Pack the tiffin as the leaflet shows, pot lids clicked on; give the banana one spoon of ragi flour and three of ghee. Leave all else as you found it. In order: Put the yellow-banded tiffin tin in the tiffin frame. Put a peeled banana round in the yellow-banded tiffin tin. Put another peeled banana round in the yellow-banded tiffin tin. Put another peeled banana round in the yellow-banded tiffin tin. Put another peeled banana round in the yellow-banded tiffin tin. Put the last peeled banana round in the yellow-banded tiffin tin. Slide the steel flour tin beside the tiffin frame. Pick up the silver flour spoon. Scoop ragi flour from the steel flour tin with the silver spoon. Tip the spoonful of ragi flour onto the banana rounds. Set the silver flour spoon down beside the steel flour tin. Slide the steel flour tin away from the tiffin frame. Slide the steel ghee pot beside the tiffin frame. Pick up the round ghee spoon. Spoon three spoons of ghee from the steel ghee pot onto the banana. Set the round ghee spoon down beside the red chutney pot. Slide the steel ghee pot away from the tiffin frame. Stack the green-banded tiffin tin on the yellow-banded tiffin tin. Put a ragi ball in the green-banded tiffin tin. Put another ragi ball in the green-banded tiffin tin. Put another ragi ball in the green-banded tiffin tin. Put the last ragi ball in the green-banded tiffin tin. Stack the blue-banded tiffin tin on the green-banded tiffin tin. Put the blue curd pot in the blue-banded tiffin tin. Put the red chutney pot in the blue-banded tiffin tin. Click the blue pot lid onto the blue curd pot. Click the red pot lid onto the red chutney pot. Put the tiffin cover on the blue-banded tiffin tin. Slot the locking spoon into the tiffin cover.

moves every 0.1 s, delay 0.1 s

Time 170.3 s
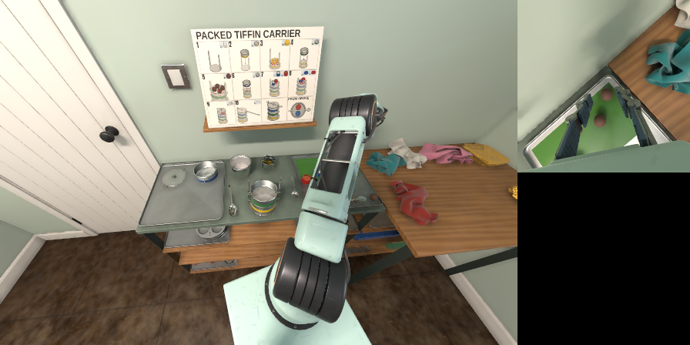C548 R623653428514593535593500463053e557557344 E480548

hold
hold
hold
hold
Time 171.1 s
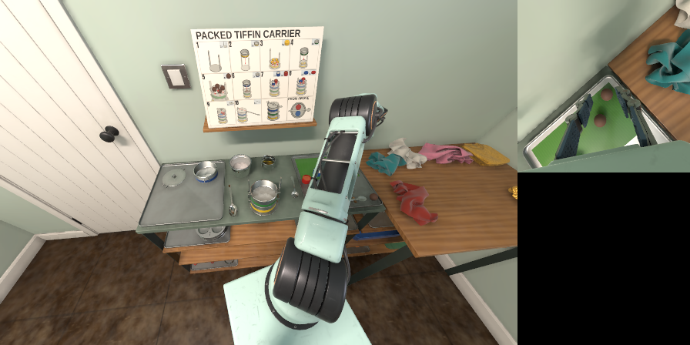C548 R623653428514593535593500463053e557557344 E480548

hold
hold
hold
hold
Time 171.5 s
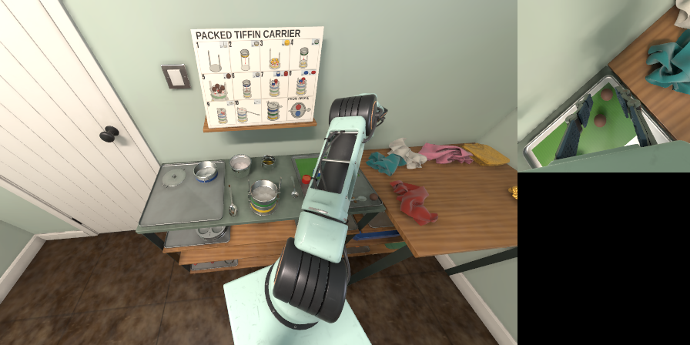C548 R623653428514593535593500463053e557557344 E480548

hold
hold
hold
hold
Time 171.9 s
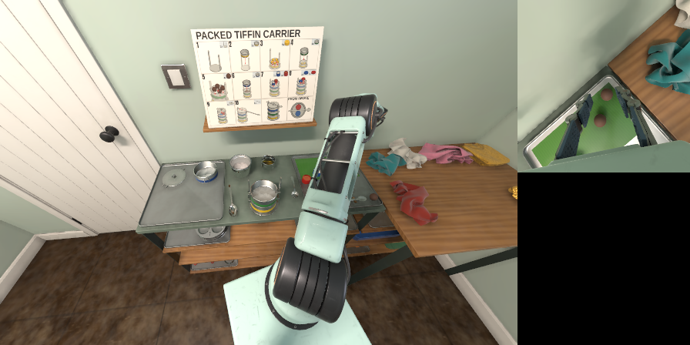C548 R623653428514593535593500463053e557557344 E480548

hold
R501508500
R502517499
R502525499
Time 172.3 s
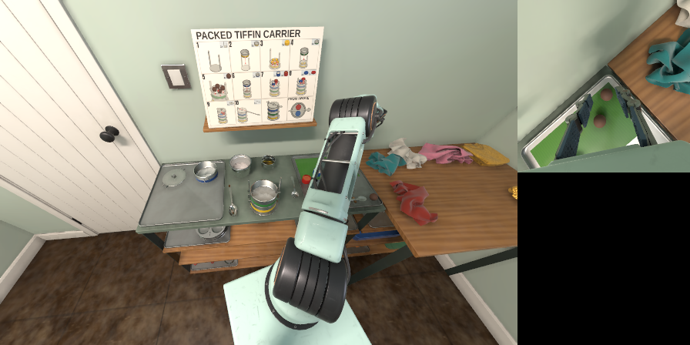C548 R623656428514593535593500463053e558558344 E480548

R501527499e502515505
R500523499
R500515500
R500507500
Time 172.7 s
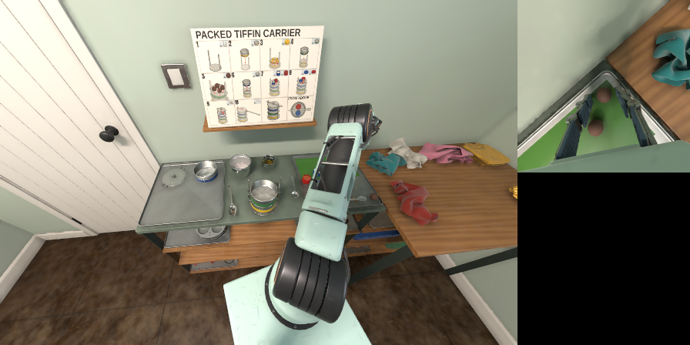C548 R623666428514593535593500463053e559564346 E480548

hold
hold
R500500500500500500476
hold
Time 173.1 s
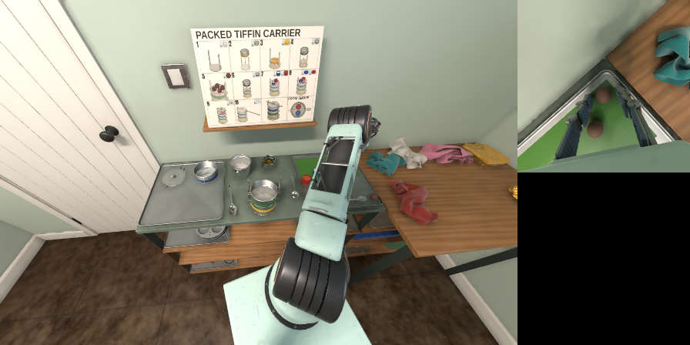C548 R624667428514593535593500463053e559564346 E480548

hold
hold
R501498499
R501489495
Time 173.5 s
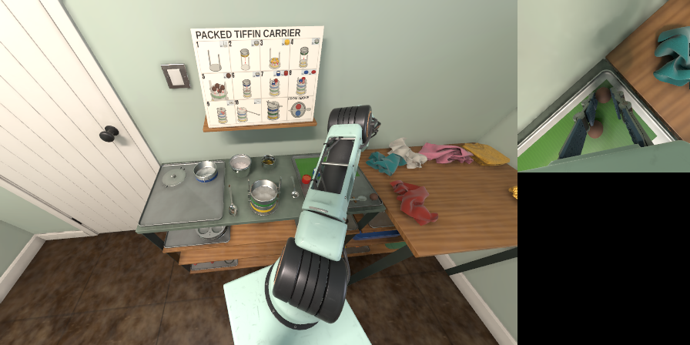C548 R624667428514593535593500463032e559565346 E480548

R499479489500500500496
R491476477500501500500
R480480466500503500500
R468483466499503500500
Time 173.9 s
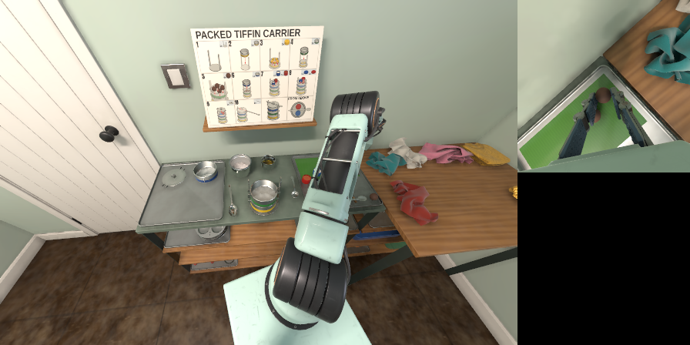C548 R621659420515592535592500462032e557555343 E480548

R458485471499503501500
R453488477499503501500
R451489481499504501500
R450490483498504501500
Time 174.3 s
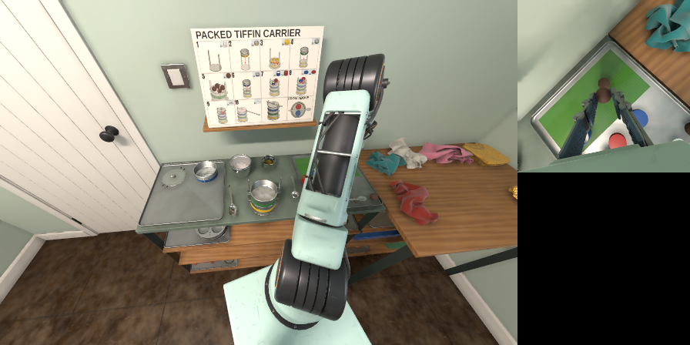C548 R603652408516592535590500457032e545536335 E480548

R450490484498503500500e460479489
R450490484499503500500e459480487
R449490484500504500500
R449490484499504500500
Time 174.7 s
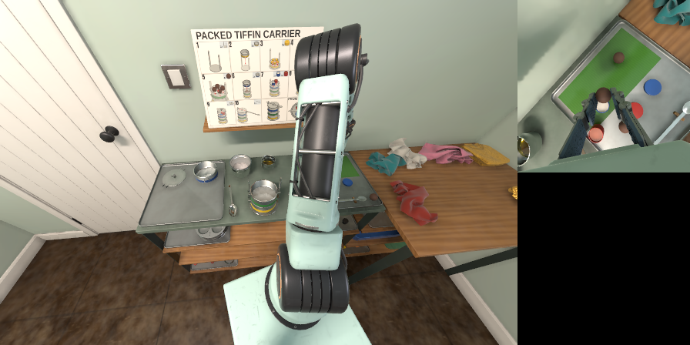C548 R578648400518592534588500452032e525524327 E480548

R450490484499503500500
R450490484499503500500
R450490484499503500500
R449490484499503500500
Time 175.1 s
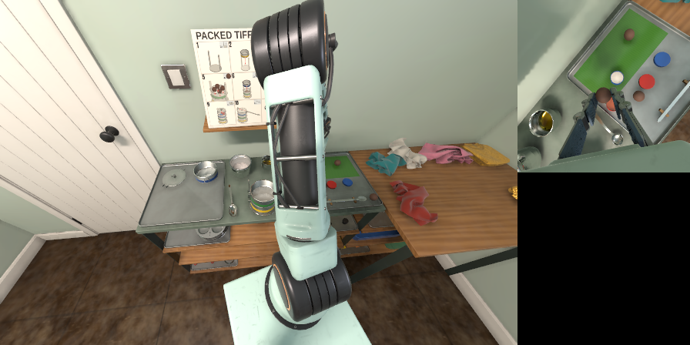C548 R559644394520592533585500448032e512519320 E480548

R449489484499504500500
R450490483500504500500
R450490483500503500500
R451490482499503500500e463502468
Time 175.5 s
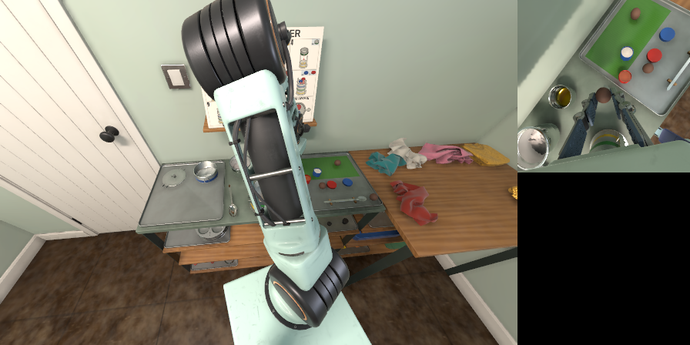C548 R535639386521592532582500443032e492516304 E480548

R450491481499504500500e463504466
R452493477500504500500e468504464
R457496471500503500500
R472502464499503500500
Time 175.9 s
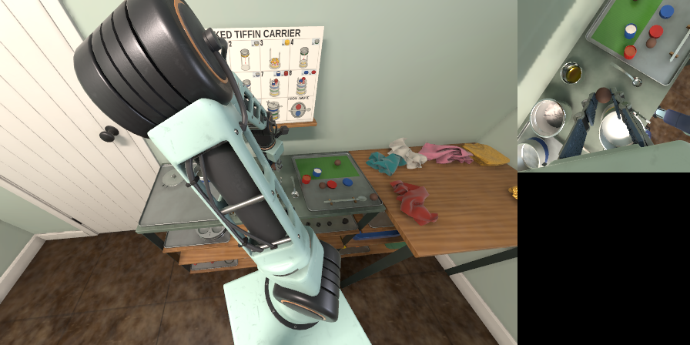C548 R517636377523593530579501439032e481517292 E480548

R487508460499503500500
R497512469500502500500
R500512481
R500508492
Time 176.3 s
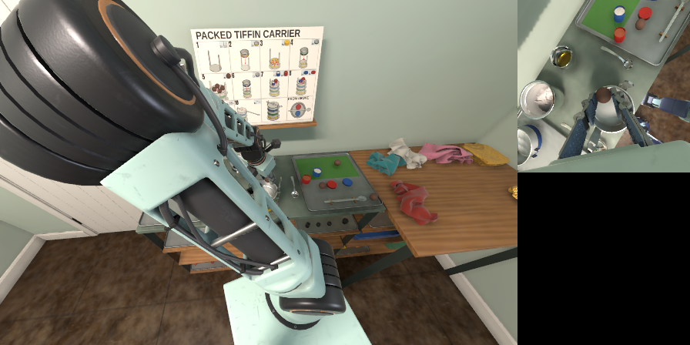C548 R511640362524592529577500436032e476516279 E480548

R500503498
hold
hold
hold
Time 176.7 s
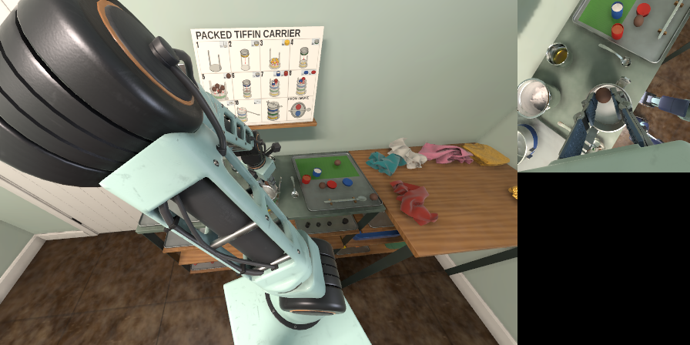C548 R511641361524593529577500436032e476516279 E480548

hold
hold
hold
hold
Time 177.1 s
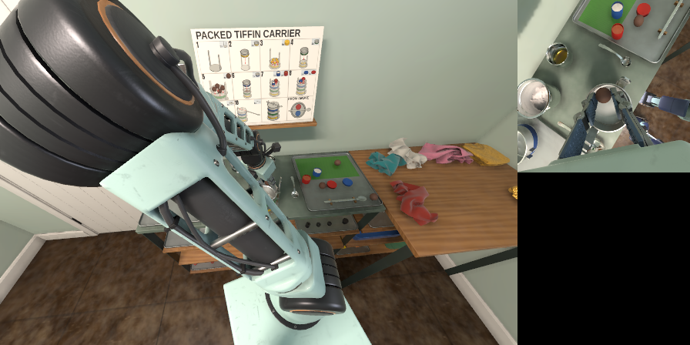C548 R511641361524593529577500436032e476516279 E480548

hold
hold
hold
hold
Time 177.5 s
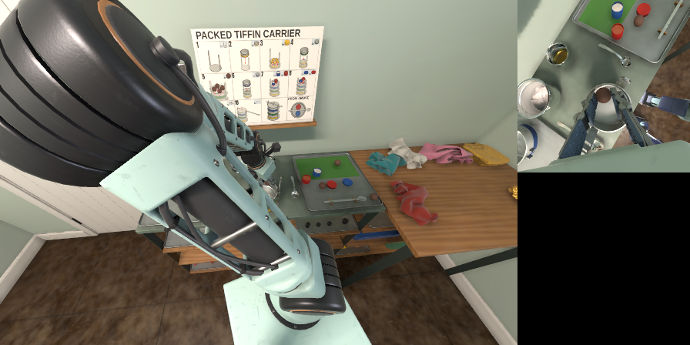C548 R511641361524593529577500436032e476516279 E480548

hold
hold
hold
hold
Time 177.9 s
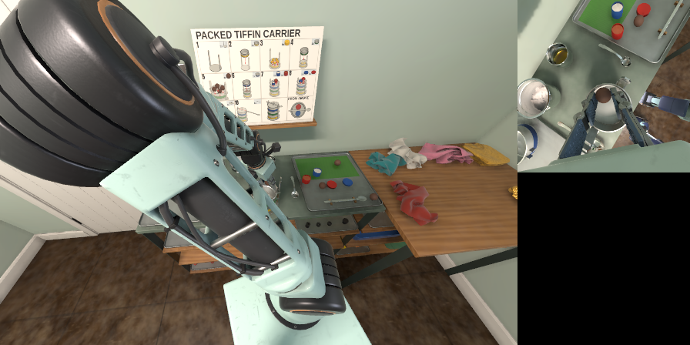C548 R511641361524593529577500436032e476516279 E480548

hold
hold
hold
hold
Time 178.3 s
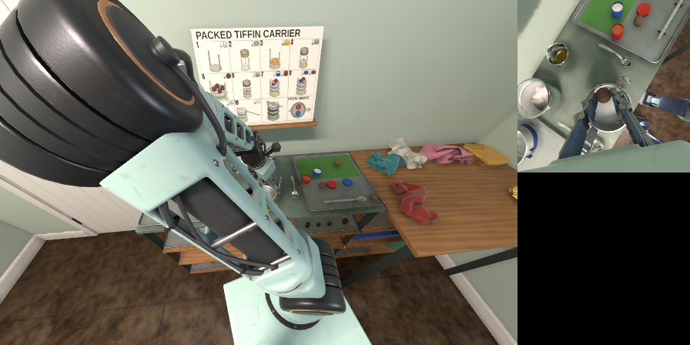C548 R511641361524593529577500436032e476516279 E480548

hold
hold
hold
hold
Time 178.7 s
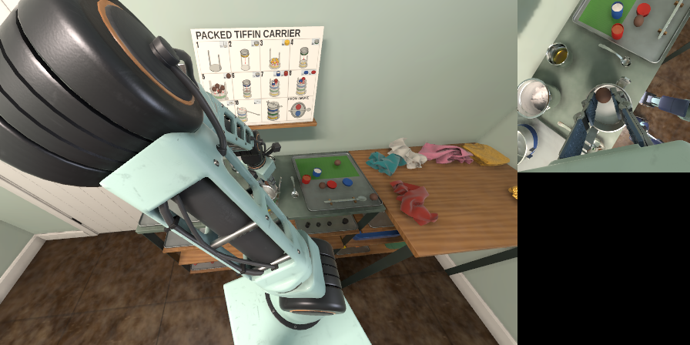C548 R511641361524593529577500436032e476516279 E480548

hold
hold
hold
R499509499
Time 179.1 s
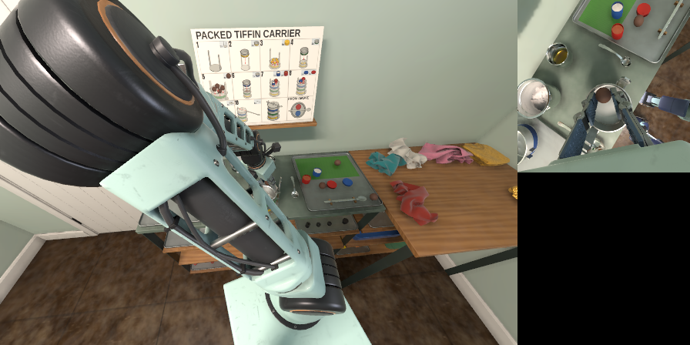C548 R511641361524593529577500436032e476516279 E480548

R498518498
R498524499
R499526499500500501500
R500521499
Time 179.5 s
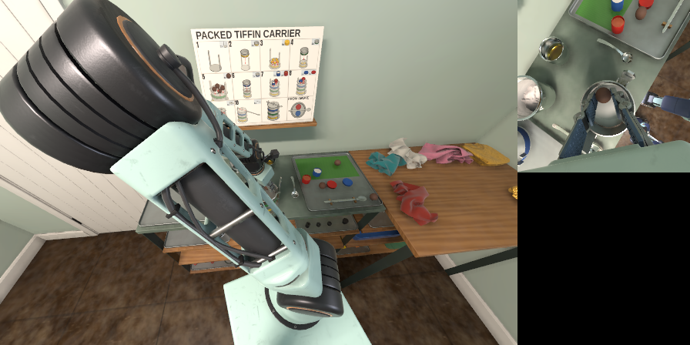C548 R511649361525592529577500436032e474518284 E480548

R500514500500500501514
R499507500500500501506
hold
hold
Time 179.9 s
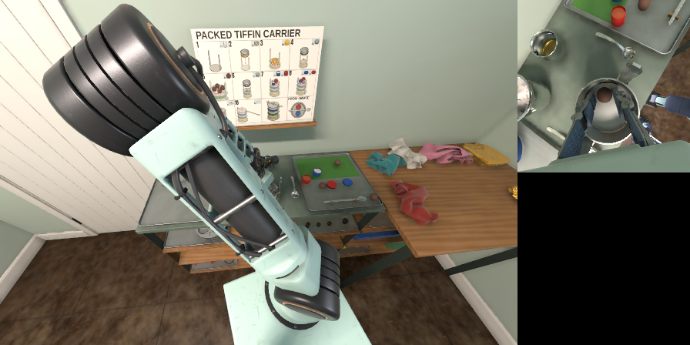C548 R510654361524593529577500436038e475520290 E480548

R500498500
R500489500
R501479501
R502471508499503500500
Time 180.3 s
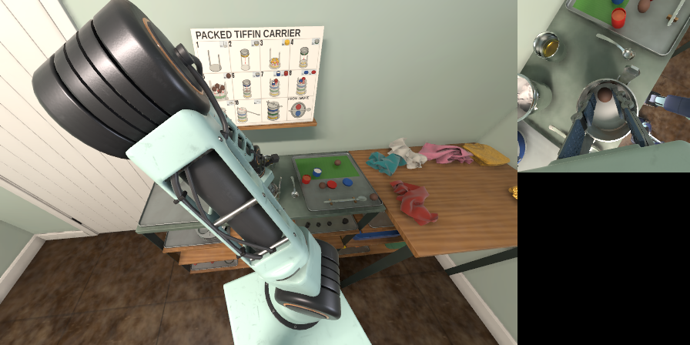C548 R510651361523593529577501436038e475519288 E480548

R505469517499506502503
R512480527499511504500
R522494533499515507503
R531503531498517508500
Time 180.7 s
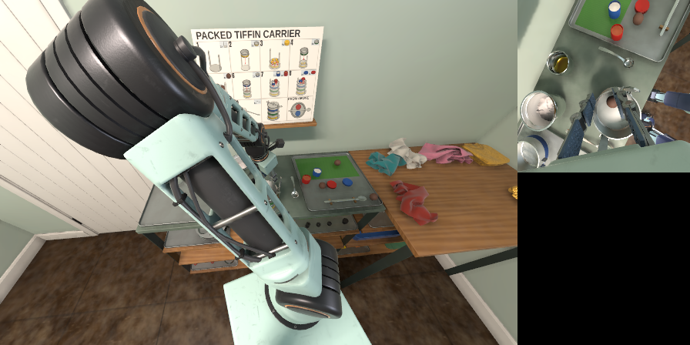C548 R514641370522594525568503427042e477517287 E480548

R539503524499517508500e516507542
R544502519500517509500
R545503516500516509504
R548503515500516509500
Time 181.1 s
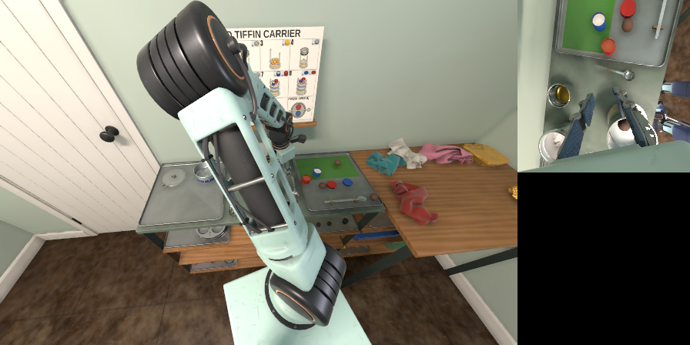C548 R531642380515597518546509412044e484520305 E480548

R547503514500516509500
R548504513500517509500
R547504513500516509503e531514533
R547504513500516509500e532517532
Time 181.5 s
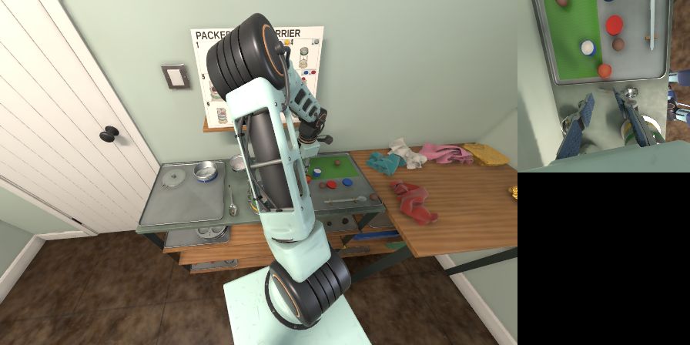C548 R552644386506599515521513403048e498524321 E480548

R547504514501516509500e535518530
R546505515501516509500
R545505516500516509500
R543505517500517508500
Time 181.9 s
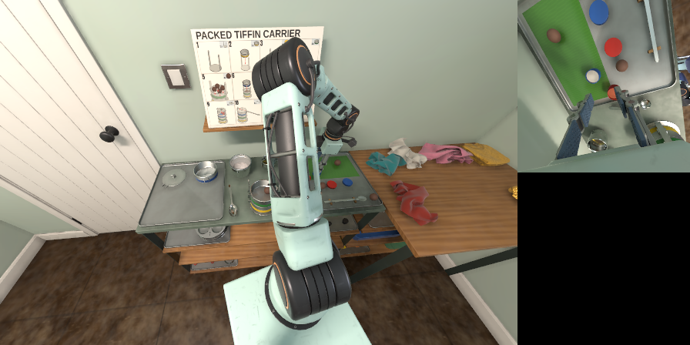C548 R575646393494599514492514401049e517535337 E480548

R543505519499517507503
R539506522499517506500
R538507525498518506500
R536507526498518505500
